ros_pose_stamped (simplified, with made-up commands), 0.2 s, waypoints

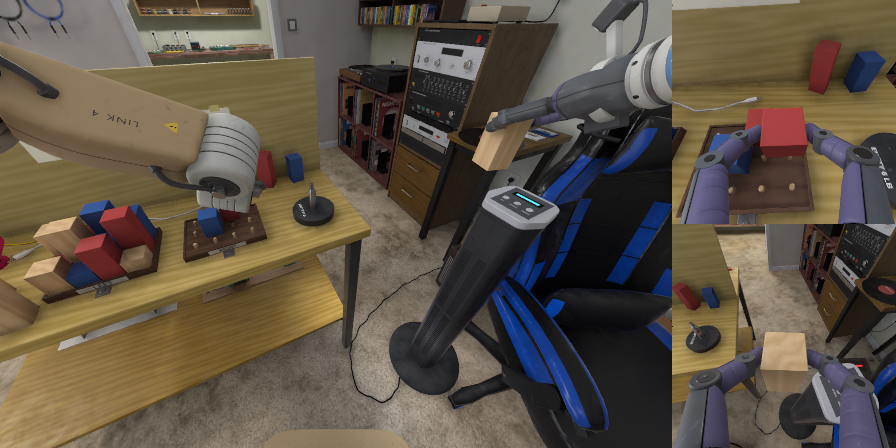R 506 -281 294, 81 18 -56, 21 -98 -1, 37, tips 0 -27 146, 0 27 146. L 587 232 113, 77 34 -54, 40 -92 0, 37, tips 0 27 146, 0 -27 146. Base. Head 0 41. Camera 122 -2 422, 75 0 -66, 0 -100 0
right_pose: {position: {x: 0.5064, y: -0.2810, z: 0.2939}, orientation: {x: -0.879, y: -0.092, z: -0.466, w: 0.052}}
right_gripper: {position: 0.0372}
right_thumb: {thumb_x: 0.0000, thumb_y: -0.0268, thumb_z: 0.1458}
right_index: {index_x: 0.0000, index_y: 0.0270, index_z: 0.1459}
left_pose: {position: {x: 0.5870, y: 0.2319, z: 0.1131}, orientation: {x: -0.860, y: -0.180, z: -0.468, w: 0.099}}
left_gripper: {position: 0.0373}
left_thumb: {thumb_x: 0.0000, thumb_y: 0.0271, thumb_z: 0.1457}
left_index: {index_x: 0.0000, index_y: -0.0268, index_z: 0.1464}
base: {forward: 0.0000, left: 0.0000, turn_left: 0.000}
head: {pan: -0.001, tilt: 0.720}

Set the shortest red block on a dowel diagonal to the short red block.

right_pose: {position: {x: 0.5064, y: -0.2799, z: 0.2943}, orientation: {x: -0.878, y: -0.099, z: -0.466, w: 0.052}}
right_gripper: {position: 0.0226}
right_thumb: {thumb_x: 0.0000, thumb_y: -0.0188, thumb_z: 0.1435}
right_index: {index_x: 0.0000, index_y: 0.0139, index_z: 0.1426}
left_pose: {position: {x: 0.5903, y: 0.2263, z: 0.1002}, orientation: {x: -0.858, y: -0.187, z: -0.466, w: 0.103}}
left_gripper: {position: 0.0226}
left_thumb: {thumb_x: 0.0000, thumb_y: 0.0185, thumb_z: 0.1430}
left_index: {index_x: 0.0000, index_y: -0.0141, index_z: 0.1427}
base: {forward: 0.0002, left: -0.0003, turn_left: 0.000}
